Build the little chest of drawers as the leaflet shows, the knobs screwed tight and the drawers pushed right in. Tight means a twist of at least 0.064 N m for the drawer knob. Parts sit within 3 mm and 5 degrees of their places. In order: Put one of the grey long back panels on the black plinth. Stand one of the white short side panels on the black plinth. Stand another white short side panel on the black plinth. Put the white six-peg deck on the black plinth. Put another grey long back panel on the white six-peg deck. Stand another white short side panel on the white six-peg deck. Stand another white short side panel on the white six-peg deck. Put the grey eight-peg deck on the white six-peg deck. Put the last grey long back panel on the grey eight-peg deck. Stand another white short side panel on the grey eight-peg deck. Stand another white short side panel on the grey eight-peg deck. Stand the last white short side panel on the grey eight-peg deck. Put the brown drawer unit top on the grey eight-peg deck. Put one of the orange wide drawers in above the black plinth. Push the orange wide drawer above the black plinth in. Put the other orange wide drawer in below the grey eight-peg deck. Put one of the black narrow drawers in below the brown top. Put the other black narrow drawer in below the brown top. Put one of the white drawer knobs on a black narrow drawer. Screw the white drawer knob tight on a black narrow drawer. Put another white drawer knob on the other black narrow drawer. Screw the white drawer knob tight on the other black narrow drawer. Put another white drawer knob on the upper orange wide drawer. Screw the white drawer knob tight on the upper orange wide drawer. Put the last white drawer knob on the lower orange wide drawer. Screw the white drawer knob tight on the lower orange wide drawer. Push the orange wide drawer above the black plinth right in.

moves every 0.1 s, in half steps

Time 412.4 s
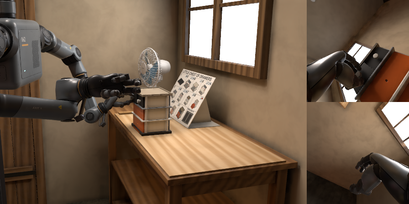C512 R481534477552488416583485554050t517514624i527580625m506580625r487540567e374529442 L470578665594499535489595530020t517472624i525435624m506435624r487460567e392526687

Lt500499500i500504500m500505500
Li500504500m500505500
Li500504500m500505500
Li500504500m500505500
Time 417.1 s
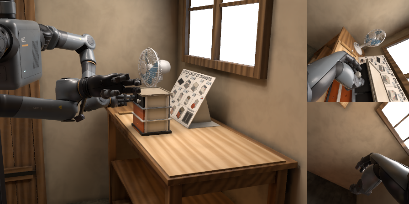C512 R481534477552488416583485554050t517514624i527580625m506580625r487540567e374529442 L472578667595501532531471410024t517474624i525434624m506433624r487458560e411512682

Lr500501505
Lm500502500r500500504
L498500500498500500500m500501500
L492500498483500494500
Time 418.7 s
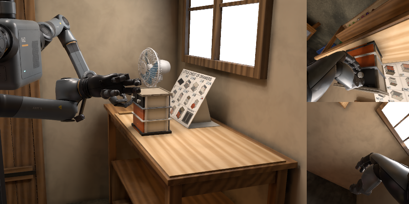C512 R481534477552488416583485554050t517514624i527580625m506580625r487540567e374529442 L469577666594499533483413547025t517474624i525433624m506433625r487460567e376488692

L500504500435502478500
L502502502431502477500
L502502500418502472500e528522502
L502502498405500467500
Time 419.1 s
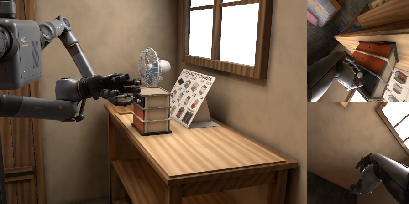C512 R481534477552488416583485554050t517514624i527580625m506580625r487540567e374529442 L469578666595499532470460586025t517474624i525433624m506433625r487460567e379491693

L503500497401500466500
L498502498399500466500
L500498498397500463500
L500500500399500464500
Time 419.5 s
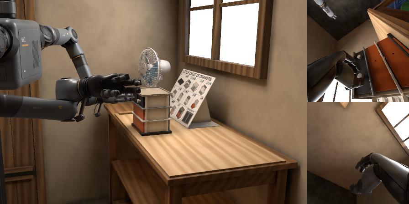C512 R481534477552488416583485554050t517514624i527580625m506580625r487540567e374529442 L469578665595500532470538588025t517474624i525433624m506433625r487460567e388505692

L500500500399498464500
L502500500403498466500
L509498504422496473500
L513498507445496480500
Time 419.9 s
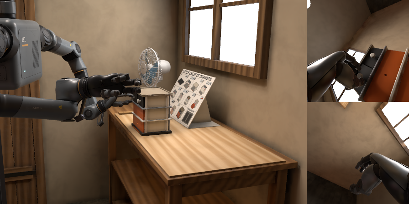C512 R481534477552488416583485554050t517514624i527580625m506580625r487540567e374529442 L470578666595500532486590542025t517474624i525433624m506433625r487460567e391522689

L511500505472498490500
L508500502491498496500
L504500501
hold
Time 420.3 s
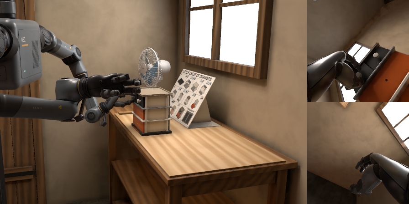C512 R481534477552488416583485554050t517514624i527580625m506580625r487540567e374529442 L471578666594499533490595530024t517473624i525433624m506433625r487460567e392526687

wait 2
Lt500499500
Lt500495500i500504500m500505500
hold
Lt500499500i500505500m500505500
Lt500502500i500505500m500505500
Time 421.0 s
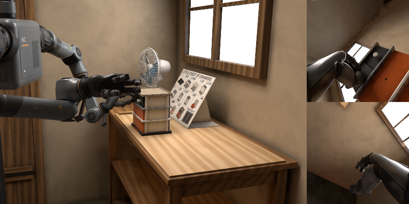C512 R481534477552488416583485554050t517514624i527580625m506580625r487540567e374529442 L472578666594499533490595530016t517470624i525437625m506437625r487460567e392526687

Lt500502500i500505500m500505500
Li500505500m500505500
Li500505500m500505500
Lt500497499i500501499m500501499
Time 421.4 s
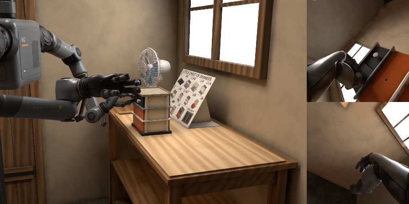C512 R481534477552488416583485554050t517514624i527580625m506580625r487540567e374529442 L472578666594499533490595530013t517472624i524442625m506443625r487460567e392526687

Lt500492498i500502499m500502498r500500499
Lt501489497i500503498m500503497r500500497
Lt501488497i500505498m500505498
L500500500r500500497
L500500500513500505500r500500497
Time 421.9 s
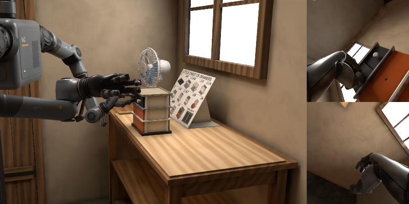C512 R481534477552488416583485554050t517514624i527580625m506580625r487540567e374529442 L472578666594499533490595530011t517470623i524442624m506442624r487460564e392526687

L500500500534500512500r500500497
L500500500561500522500t501490498r500500497e501448515
L502500500584500529500
L500500502597502534500r500499497
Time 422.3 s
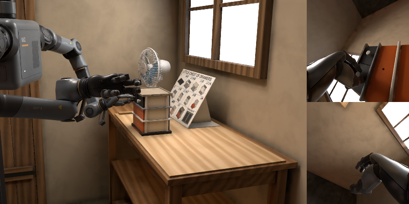C512 R481534477552488416583485554050t517514624i527580625m506580625r487540567e374529442 L472578666594500533480578559011t517469623i525442624m506442624r487460560e392516690

L500500502601502534500
L500500502601500534500
L500500502601500536500r500499499
L498500502601502536500
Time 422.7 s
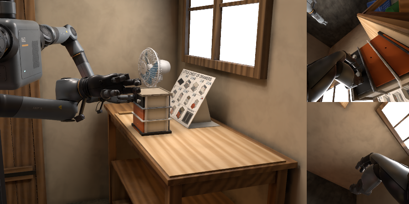C512 R481534477552488416583485554050t517514624i527580625m506580625r487540567e374529442 L472578667594499533467500594011t517469624i525442624m506443624r487458557e384498693

L500498502601502536500
L500498502591502532500
L498498500576502527500
L500498500566500525500
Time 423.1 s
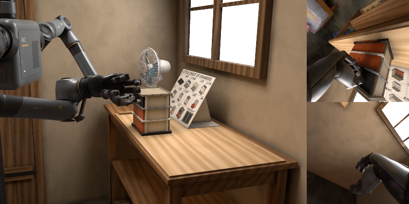C512 R481534477552488416583485554050t517514624i527580625m506580625r487540567e374529442 L472578667595499532475434571011t517469624i525442624m506442624r487458557e378489692

L500498500563500522500
L500498500563500520500
L500500500563500520500
L500500502565500522500
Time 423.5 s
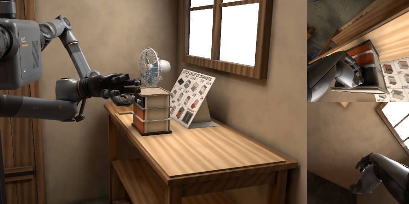C512 R481534477552488416583485554050t517514624i527580625m506580625r487540567e374529442 L473578667595499532486408538011t517469624i525442624m506442624r487458557e379489692

L498500502576498525500e546522498
L498500502592498530500
L500500500601498534500
L500500500605498535500
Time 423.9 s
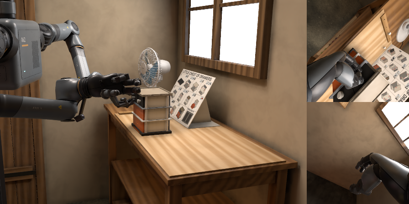C512 R481534477552488416583485554050t517514624i527580625m506580625r487540567e374529442 L472578667595500531510405470011t517469624i525442624m506442624r487458557e391496691

L500498500603498535500
L500496500603498533500e591556460
L500496500590498528500t499490497r500499499
L502496498568498519500
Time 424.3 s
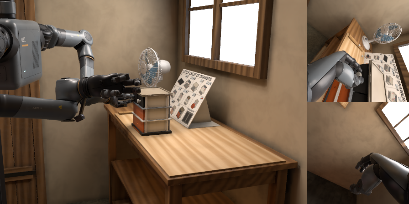C512 R481534477552488416583485554050t517514624i527580625m506580625r487540567e374529442 L472578667595502532529454416011t517469624i525442624m506442625r486458557e409508684

L500498498541498511500
L500498498516500503500
hold
L500498500500500498500
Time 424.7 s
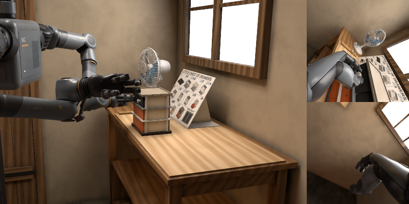C512 R481534477552488416583485554050t517514624i527580625m506580625r487540567e374529442 L472578667595501533531471410011t516469623i525442624m506442625r486457556e412511681

Lt501491498
Lt500496499i500502499m500502499
Lt500501500i500499500m500499500
hold
Lt500501500i500498500m500498500
Lt500502500i500498500m500498500
Lt500504500i500496500m500496500
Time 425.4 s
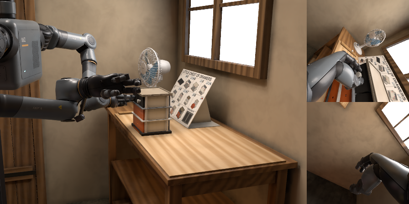C512 R481534477552488416583485554050t517514624i527580625m506580625r487540567e374529442 L472578667595500533531471410015t517471624i525439624m506440625r486457556e412511681

Lt500504500i501494500m500492500r500502504
Lt500501500r500503506
Lm500496500r500502507
Lr500500506
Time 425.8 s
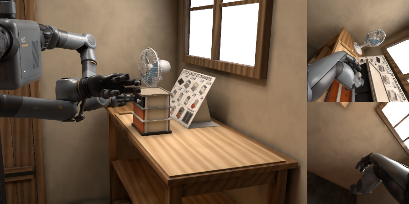C512 R481534477552488416583485554050t517514624i527580625m506580625r487540567e374529442 L472578667595500533531471410025t517474624i525434624m506432625r487460562e412511681

Lm500501500r500500504
L498500500
L494500499485500495500r500500501
L488500497464500488500r500500501
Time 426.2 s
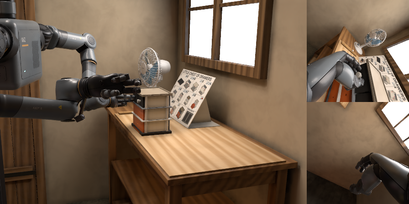C512 R481534477552488416583485554050t517514624i527580625m506580625r487540567e374529442 L472578667595500533531467411024t517474624i525433624m506433625r487460566e411510682

L484500497437500480500
L486502497414500471500
L492500498403500466500
L496500499399500466500
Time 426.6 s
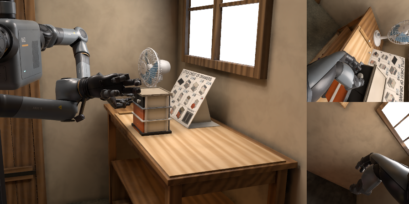C512 R481534477552488416583485554050t517514624i527580625m506580625r487540567e374529442 L469578666594500533519418446024t517474624i525433624m506433625r487460567e398502689

L500500500399502466500
L502500500399502466500
L500500500408502470500
L498500500422502475500
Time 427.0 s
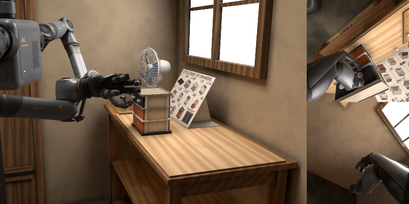C512 R481534477552488416583485554050t517514624i527580625m506580625r487540567e374529442 L470578666594499533493401515024t517474624i525433624m506433625r487460567e381491693

L500502500431502477500
L500504500435502478500
L500504502437504480500
L500504502435502480500
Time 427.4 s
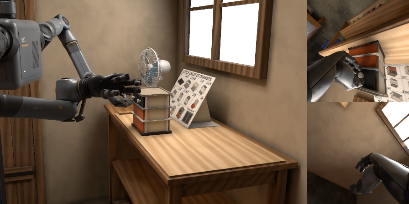C512 R481534477552488416583485554050t517514624i527580625m506580625r487540567e374529442 L470578666594499533478423560024t517474624i525433624m506433625r487460567e376488692

L500504502431502477500
L502502500418502472500e526524502
L502500498406502469500
L503498497401500466500
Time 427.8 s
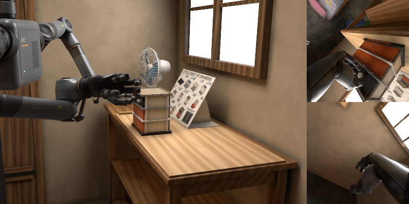C512 R481534477552488416583485554050t517514624i527580625m506580625r487540567e374529442 L470578666595499532469476592024t517474624i525433624m506433625r487460567e381492693

L500502498397500465500
L500500498397500463500
L500500500399498464500
L500500500399498466500
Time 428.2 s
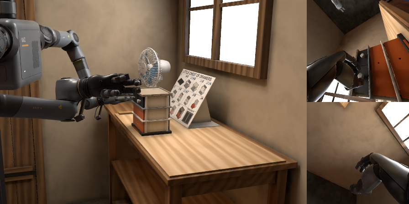C512 R481534477552488416583485554050t517514624i527580625m506580625r487540567e374529442 L469578665595500532473554580024t517474624i525433624m506433625r487460567e389509692

L502500500401498466500e525584479
L507500504421496470500
L513500505443496479500
L511500505470496489500e496532491
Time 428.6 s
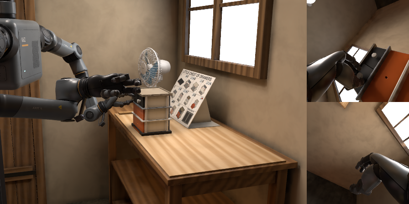C512 R481534477552488416583485554050t517514624i527580625m506580625r487540567e374529442 L471578666595500532489593534024t517474624i525433624m506433625r487460567e393524688

L507500504491498496500e490516498
L503500503
hold
hold
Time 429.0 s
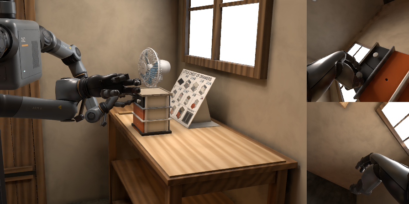C512 R481534477552488416583485554050t517514624i527580625m506580625r487540567e374529442 L472578666595499533490595530023t517473624i525433624m506433625r487460567e391526688

hold
Lt500498500i500502500m500503500
Lt500495500i500504500m500505500
Lm500505500
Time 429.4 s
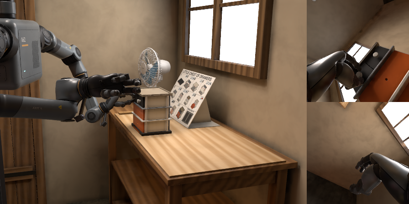C512 R481534477552488416583485554050t517514624i527580625m506580625r487540567e374529442 L472578666595499533490595530017t516470624i525436624m506437625r487460567e391526688

Lt500501500i500504500m500505500
Lt500502500i500504500m500505500
Li500504500m500506500
Li500504500m500506500
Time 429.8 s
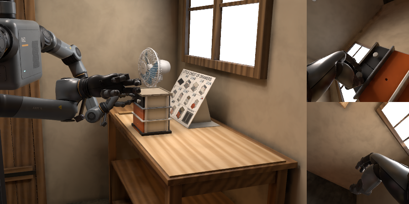C512 R481534477552488416583485554050t517514624i527580625m506580625r487540567e374529442 L472578666595499533490595530014t516472624i525440624m506442625r487460567e392526688

Li500504500m500503500
Lt501496500i500501500m500502499
Lt501491498i500501499m500503498r500500498
Lt501489497i500503498m500504497r500500497
Lt501492498i500503499r500500497
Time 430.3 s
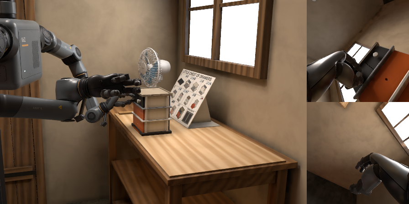C512 R481534477552488416583485554050t517514624i527580625m506580625r487540567e374529442 L472578666595499533490595530011t517470623i525441624m506443625r487460564e392526688

L500500500504500501500t500492498i500505499m500506498r500500497
L500500500521500507500r500500497
L500500500542500515500r500500497
L500502500568500525500
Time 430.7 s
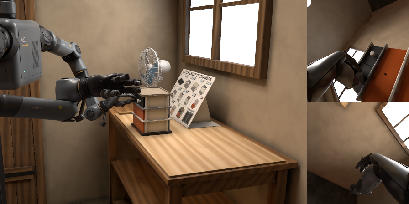C512 R481534477552488416583485554050t517514624i527580625m506580625r487540567e374529442 L472578666594500533483585550011t517470623i525441625m506444625r487460561e391523689

L502502500591500532500r500500497
L500502502601500534500t501490498
L500502502601502534500t501489497i500506498m500506497r500499498
L500502502601502536500
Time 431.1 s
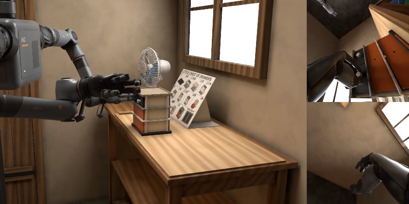C512 R481534477552488416583485554050t517514624i527580625m506580625r487540567e374529442 L472578666595499533468522592010t517469624i525441625m506444625r487459558e387506693

L500500502601500536500r500499499
L499500504603500537500r500499499
L499500504599502536500r500499499
L500500502585502531500
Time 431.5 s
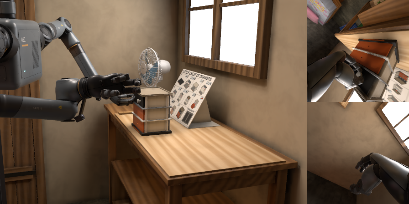C512 R481534477552488416583485553050t517514624i527580625m506580625r487540567e374529442 L473578667595499532472446580010t517469624i525441625m506444625r486458557e379491693

L498498500572502526500
L500498500565500522500
L500498500561500520500
L500498500561500520500
